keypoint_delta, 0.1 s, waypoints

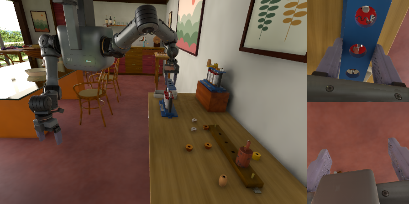R -511 519 663, 0 100 0, -98 0 22, 94. L 126 302 1040, 0 100 8, -100 0 -3, 47. Base. Camera 1303, 1 40 92, 100 -4 0

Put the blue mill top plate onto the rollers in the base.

R501500500 L498517503511500500486500500 B500500500
